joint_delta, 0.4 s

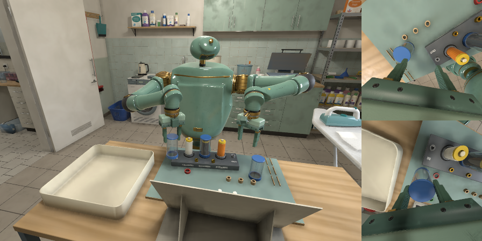R joints 82 23 -67 100 132 -141 -89, 465 -86 1052, 2 -1 -100, -58 82 -2, 57. L joints 118 58 -112 122 128 -98 50, 400 259 1047, 0 0 -100, -65 -76 0, 70. Torso joints 355. Base. Camera 1211 115 1479, -90 -19 -40, -21 98 0

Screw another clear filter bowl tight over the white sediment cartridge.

R629473443584617547288495 L502500500501502499501500 T499 B500500500
